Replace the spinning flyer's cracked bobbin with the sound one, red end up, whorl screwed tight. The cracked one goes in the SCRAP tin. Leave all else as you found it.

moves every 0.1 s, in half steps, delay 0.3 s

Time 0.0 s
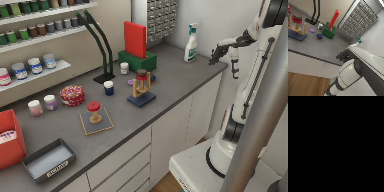C535 R602624484499600499453500588137t521485675i530648677m506649678r482650673l460647646e581525370

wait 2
Ri501500500m501500500r500485502l500497502
Ri503500500m502500500r501441491l502469509
Ri503500500m503500500r502417458l509424494
Rr503431425l510415454
Rr502470436l506447436
Rl501486452
Rr501500492l500501482
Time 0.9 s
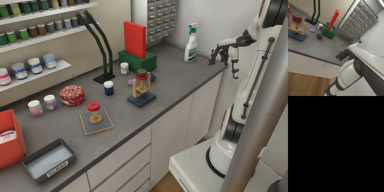C535 R602624484499600499453500589137t521485675i533648677m508649678r484572645l467586649e581525370

Rr501500497l501500495
R500494500l501500497
R500480500l501500497e500482500
R499466498l501501498e500464500
R499462498l501501498e501456502
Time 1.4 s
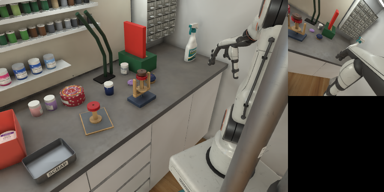C535 R602624484499600499453500588137t521484675i533648677m509649678r486557595l470554589e581525370

R499470498l500501499e501466502
R500484500l500501499e500484500
hold
hold
hold
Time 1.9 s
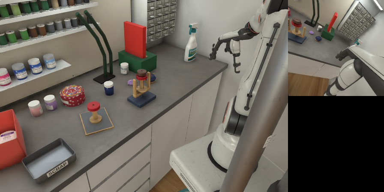C535 R602616484499600499453500588137t521484675i533648677m509649678r486557594l470555585e581517370

hold
R482484500500506500500t500502501i501496501m500498500
R460468500500514500500t500507501i501490501m500493500
R439456497500520500500t500511501i500486501m500488500
R428454496500524500500t500513501i500489500m500488500
R422458499500524500500t500512500i500489500m500488500
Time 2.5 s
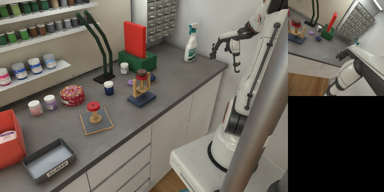C535 R599614485499600499457500590137t521486676i534645678m509648678r486557594l470555585e580517366

R419464498501526502500t500512500i500490500m500488500
R422470499501526502500t500511500i500489500m500488500
R425476499501526502500t500512500i500489500m500488500
R426484500501526502500t500511500i500489500m500488500
R425490499501526502500t500510500i500496500m500489500
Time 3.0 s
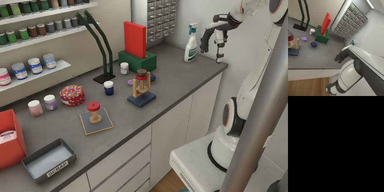C535 R579603484500600499479501598100t521506677i533625678m509628678r486557594l470555585e580519352

R423492500498526501500t500503500i500495500m500495500
R421494500498526501500t500502500m500497500
R416498501501528502500t500499500i500499500
R412500499501530502500t500508499i500497499m500495499r500500498l500500498
R408498500500530503500t500503500i500499500m500499500r499500500l500500499
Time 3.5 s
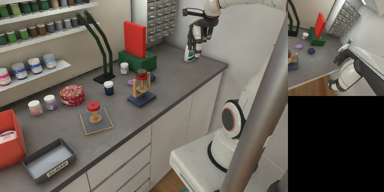C535 R558600484500600499503501600073t521519677i534613678m509613678r486557594l470555585e586519352

R405500500500530503500t500507499i500496499m500497499r500500499l500500499
R412500499498526501500t500498500i500501500m500502500r500500501l500500501
R421500500498522501500
R436500500498516501500
R455502500498510501500
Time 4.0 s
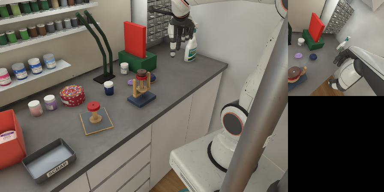C535 R536600484499600501529500596065t521524676i533610678m509609678r486557593l470556584e585517364

R480500499
R497498500500502503500
hold
hold
hold
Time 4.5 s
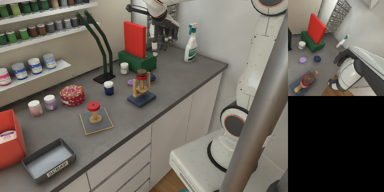C535 R520600484500600500542500591068t521522676i533611678m509611677r486557594l469555585e578517374

hold
R503498497
R504498499
hold
hold
hold
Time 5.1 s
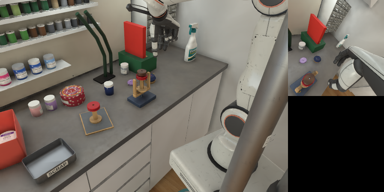C535 R520600484499600500542500591068t521522676i533611678m509611677r486557594l469556585e578517374

B502499503
B508493515
B516486533
B524480548
B528477554
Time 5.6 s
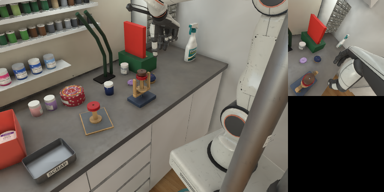C535 R518599484499600500541500591068t521522676i533611678m509611677r486557594l469556585e578517375

B527478552
B521483541
B511490524
hold
hold
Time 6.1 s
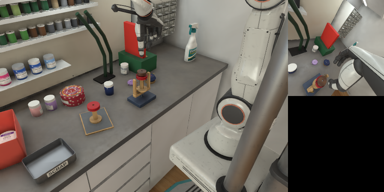C535 R499600487499600500524500597068t521522676i533611678m509611677r486557594l469556585e577517390

hold
hold
hold
hold
hold
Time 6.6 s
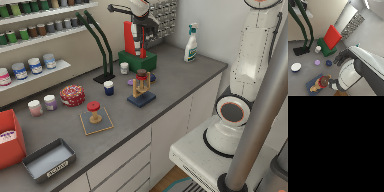C535 R498600486499600500522500597068t521522676i533611678m509611677r486557594l469556585e577517391

R502520492500516500500
R504544486500532500500
R504562482500538500500
R505564479500538500500
R505558479500538500500
R505548484499542498500
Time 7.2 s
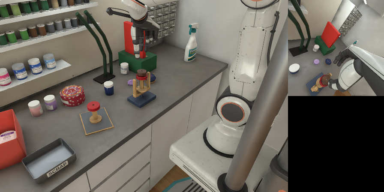C535 R498606485499600500537500593068t521522676i533611678m509611677r486557594l469556585e573518394

R504526491497564499500
R501508497498588501500
R500500500498600501500
R501500502497602499500
R501500502497602499500
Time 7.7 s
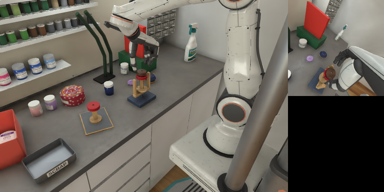C535 R499618480499600501578500563068t521522676i533611678m509611677r486557594l469556585e558521403

R501502502496602502500
R503500501496600502500
R503500501496602502500
R503500501496600502500
R504498503499594503500
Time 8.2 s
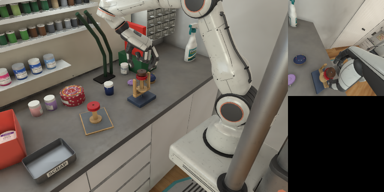C535 R499618480500600502598500481068t521522676i533611678m509611677r486557594l469556585e544531417

R503496501499558503500
hold
hold
hold
R505516502t500503500i500498500m500498500
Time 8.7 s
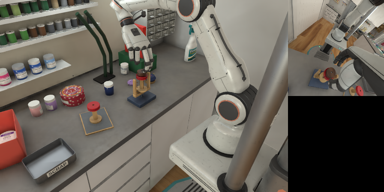C535 R499618480502600501550500414068t521522676i533611678m509611677r486557594l469556585e544537430

R505532502t500508500i500492500m500492500
R504536500t500512500i500488500m500489500
R504526498t500511500i500489500m500489500
R504514498t500509500i500490500m500490500
Rt500502500i500496500m500496500
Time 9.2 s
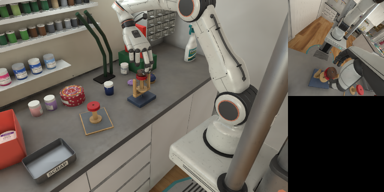C535 R500622481501600501551500414062t521525676i533608678m509608677r486557594l469556585e544537430

Rt500498500i501500500m501500500
R503498501t501509498i499496499m500497499r500501498l501500498
Rt502521495i499490498m500491497r500500496l501501496
Rt502529492i498486496m499487495r500500496
R502498499r500500496l501501496
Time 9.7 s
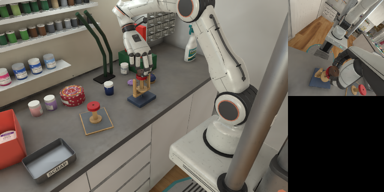C535 R500626481501600501551500414042t522534676i534597678m509597678r486557593l470556584e544537430

R502498499500498500500t503528492i498485496m500486495r500500496l501501497
R502496499500484500500r500500496l501501497
R502498499500470500500r500501496l500501497
R502498499500462500500t501528492r499501496l500500497
R504498500500460500500t498528492m500487496r499501496l500501497
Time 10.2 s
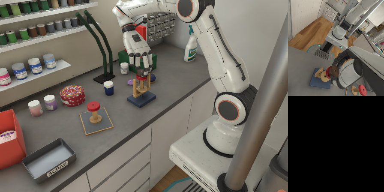C535 R500626481501600501553500415038t522536676i534595678m509595677r486557587l470557579e544537431

R504498500502460499500
R503498501502460499500t497528492r500501497l500501497
R503498501500460500500
R503498501500462500500r500502498
R502498499502476499500
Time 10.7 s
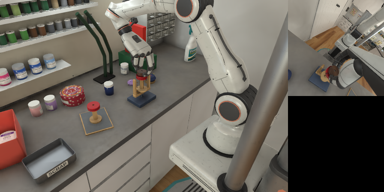C535 R500626480500600501579500439038t524536676i534595678m509595677r486558582l469559574e542536427

hold
Rt501527492r499502499
hold
hold
hold
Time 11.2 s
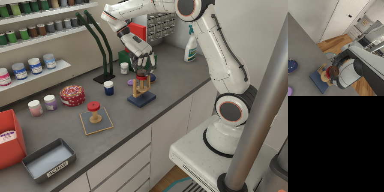C535 R500626481500600501590500457038t522536676i534595678m509595678r486561579l469559572e542534423

Rt501526493i498487496m500487495
R501496497
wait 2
R501496497500458500500
R502496499500414500500
R501496497500400500500
R501496497502400499500t501527493i497486497
R502496499503398501500
R502496499503398501500
R502496499502400499500
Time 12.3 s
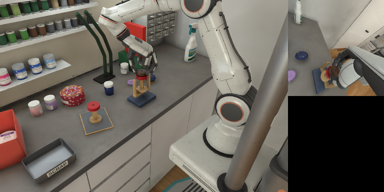C535 R500626481500600500599500516038t522536676i534595678m509595678r485561579l469559572e549526411

R502496499502400499500
R502496499501402502500t502525493i498487496m500487495
R504496498501404502500t502524494i498488497m500488496
R504496498504416503500t502523494
R504496498502428504500
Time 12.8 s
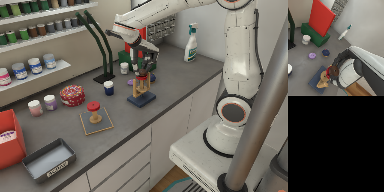C535 R500626481500600499552501586038t521536676i534595678m509595678r485561579l469559572e566519398

R502496499501434502500
R502496499501446502500
R502496499501460502500
R502496499501466502500t501522495i498488497
R502496499501468502500
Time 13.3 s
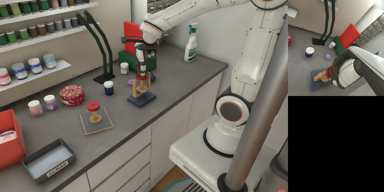C535 R500626480500600499473501596038t522536676i534595678m509596678r485561579l469559572e583517387

R502496499499468503500m500489496
R502498499499468503500
R502498499500468500500t501521495i498489497
R502496499500468500500
R502498499500468500500t502520495
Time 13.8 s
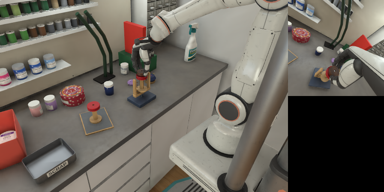C535 R500626480500600499446501584038t521536676i534595678m509596678r485561579l469559572e584517385

R502498499499468503500t502519495
R502496499499468503500
R502496499500468500500
R502498499500464500500t501521495
R502498499500454500500
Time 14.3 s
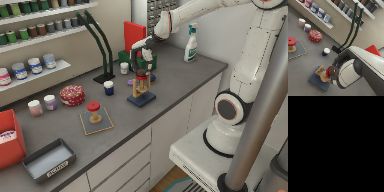C535 R500626480500600499421501562038t522536676i534595678m509596678r485561579l469559572e581517388

R502496499498448501500
R503496501498446501500
R502498499500436500500
R502498499500422500500
R500498500498412501500
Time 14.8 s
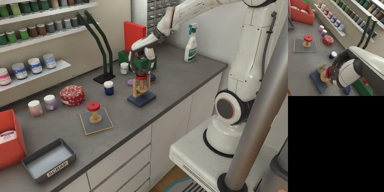C535 R500626480501600499403501524038t521536676i534595678m509596678r485561579l469559572e577518397

R500498500497404499500
R500498500499400498500
R500498500498400496500
R502498499496420497500
R500498500496458497500
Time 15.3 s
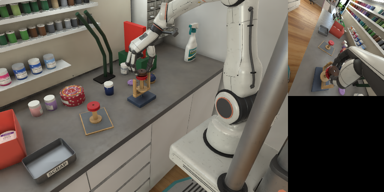C535 R500626480500600500415500447039t522536677i534595678m509595678r485561579l469559572e566524418

hold
hold
Rt500517496i499491498m500492497
Rt500506499i500497499m500497499
Rt500499500i500501500m500501500
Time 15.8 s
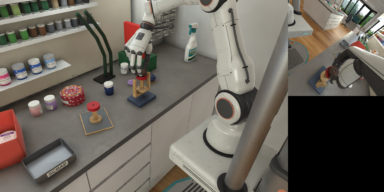C535 R500625480501600500448500414038t522536677i534595678m509595678r485561579l469559572e560529426

R502498499500506500500t500499500m500501500
R504498498500544500500t500498500i499502500m500502500
R504498498500584500500t500498500i499502500m500502500
R504496498501602502500t500496500i500505500m500505500r500499501l500499501
R504496498504604503500t500495500i500506500m500506500r500498506l501498505
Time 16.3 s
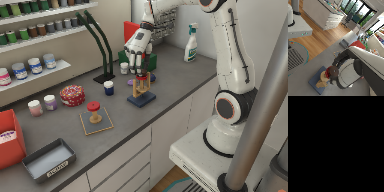C535 R499625481501600499443500418043t523533677i534597678m509597678r485561579l469559572e562527424

R504496500504598503500t499497500r500498505l501498504
R504498498504588503500r500498509l501498508
R504498498504576503500r500500506
R504498498504562503500r500500505
R502496499503552501500r500500503l501500502
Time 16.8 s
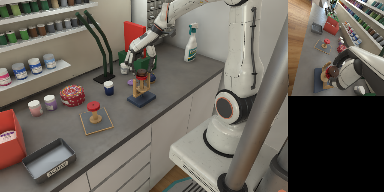C535 R500625481501600497400501496054t522528677i534604678m509604678r486559584l469557576e574518402

R502498499502548499500r500500503l501500503
R502498499504546498500r500499502
R502500499504540500500r500499502
R501498497503534501500
R502498499502532499500
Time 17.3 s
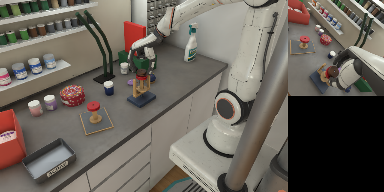C535 R500625480500600497411501545055t522528677i534604678m509604678r486558592l470556583e579517391

R502498499502532499500
R502500499502532499500
R502500499502530499500
R500500500500532500500
R500498500500534500500
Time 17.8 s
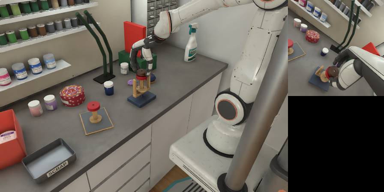C535 R500625480499600498434501575055t522528677i534604678m509604678r486557594l470556585e583517385

R502498499502534499500
R502498499502534499500
R500498500501534497500
R500500500499536498500
R500500500499550498500
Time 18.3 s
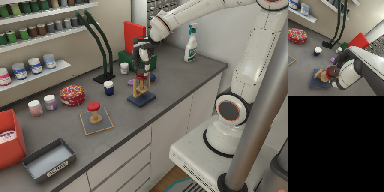C535 R500625480498600499461500592055t522528677i534604678m509604678r486557594l470556585e584517385

R502500499500566500500
R500498500502578499500
R500500500499588498500
R500502500499598498500
R500504500496602497500
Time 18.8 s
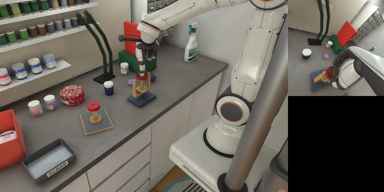C535 R500625480498600500509500600055t522528677i534604678m509604678r486557594l470556585e577517391

R499502498496604497500
R501502497496606497500
R501504497497604499500
R502504499496604500500
R502502499496604500500
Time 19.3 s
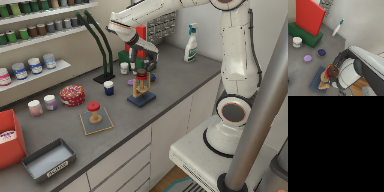C535 R500624481498600502586500550055t522528677i534604678m509604678r486557594l470556585e553524407

R502502499496604502500
R502502499496604502500
R502500499496606502500
R502500499497596504500
R502500499497560504500
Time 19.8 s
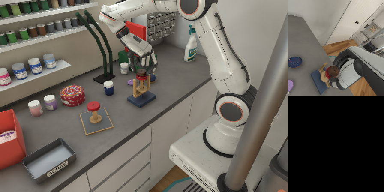C535 R500625480501600503589500455055t522528677i534604678m509604678r486557594l470556585e542535424

R502498499497522504500
hold
hold
Rt500503500i500497500m500497500
Rt500509500i500491500m500491500
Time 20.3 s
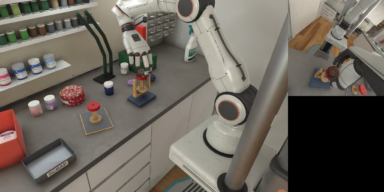C535 R500625480502600501550500413055t522528677i534604678m509604678r486557594l470556585e544537430

Rt500504500i500498500m500498500
Rt501513498i499494499m500495499r500500497l500500498
Rt500499500i500495500m500496500r500500501l501500500
R502498499500492500500t500509498i500494499m500494499r500500499l500500499
R504498498500454500500t501520495i499490498m500491497r500501496l500501497
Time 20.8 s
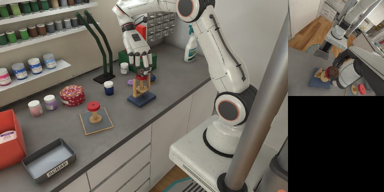C535 R500625480501600501550500414043t522534677i534598678m509598678r486557594l470556585e544537430

R502500499500416500500t502531491i498486496m499488495r500500496l501500496
R501498497502398499500r500500496l501501496
R501498497502394499500i498485496m499487495r500500496l501501497
R504496498502394499500r500501496l501501497
R502496499502394499500r500501496l500501497
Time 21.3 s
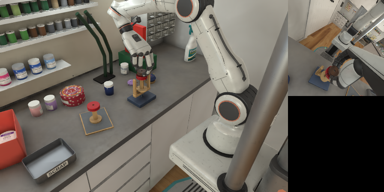C535 R500625481500600501582501442038t522536676i534596678m508596677r486557589l470556580e542535424

R502496499502394499500
R502496499502396499500t503529492r500501496l500501497
R502496499502396499500
R502496499503394501500r499501497l500501497
R502496499503396501500
